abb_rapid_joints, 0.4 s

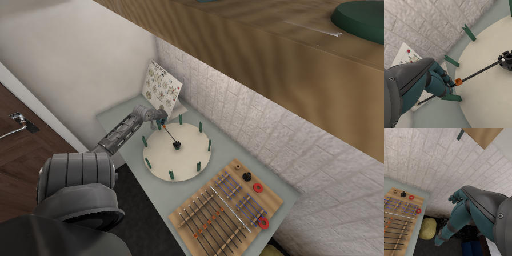R joints 111 36 -80 135 -99 99 -83, 361 -49 1301, 0 0 -100, 100 0 0, 96, tips 15 -12 123, 21 106 124, 4 106 125, -13 107 122. L joints -32 29 48 94 41 -50 -22, 267 732 902, -8 25 -97, -94 -35 -1, 0, tips 14 -38 125, 24 -52 126, 6 -54 126, -10 -43 56. Torso joints 482. Base. Camera 190 70 1641, 25 58 -78, 92 -40 0
T_ROB_R: MoveAbsJ [111.4,35.7,-80.1,134.9,-98.5,99.3,-82.6], vmax, fine, tool0;
T_ROB_R: g_MoveTo 96.0;
T_ROB_R: Set_thumb [15.0,-12.1,123.1];
T_ROB_R: Set_index [21.1,105.7,124.2];
T_ROB_R: Set_middle [4.0,106.3,125.3];
T_ROB_R: Set_ring [-12.5,106.7,121.6];
T_ROB_L: MoveAbsJ [-31.5,29.3,48.1,93.7,40.7,-50.2,-21.9], vmax, fine, tool0;
T_ROB_L: g_MoveTo 0.0;
T_ROB_L: Set_thumb [14.1,-38.3,124.6];
T_ROB_L: Set_index [23.8,-52.2,126.2];
T_ROB_L: Set_middle [6.0,-53.5,125.6];
T_ROB_L: Set_ring [-10.1,-43.0,55.9];
Set_torso [481.9];
Set_base [0.0,0.0,0.0];

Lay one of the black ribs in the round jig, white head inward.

T_ROB_L: MoveAbsJ [-30.8,28.9,46.9,91.7,40.3,-48.3,-22.6], vmax, fine, tool0;
T_ROB_L: Set_thumb [14.8,-49.0,121.3];
T_ROB_L: Set_index [22.1,-46.2,123.3];
T_ROB_L: Set_middle [5.5,-48.5,123.4];
T_ROB_L: Set_ring [-10.1,-42.2,56.4];
